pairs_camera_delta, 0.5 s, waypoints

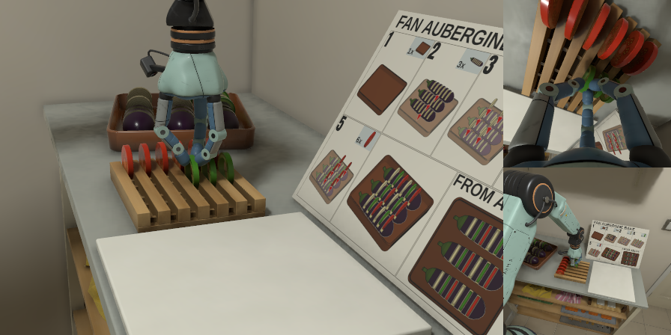R -82 -18 912, -2 94 33, 93 -10 34, 8, tips 0 -13 146, 8 7 145, -10 7 145. Base. Camera 346, 2 -94 -33

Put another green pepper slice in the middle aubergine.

position x=+0 y=-8 z=-3 grip=-8 thumb thumb_x=+0 thumb_y=+10 thumb_z=-5 index index_x=-5 index_y=-8 index_z=-4 middle middle_x=+4 middle_y=-6 middle_z=-3
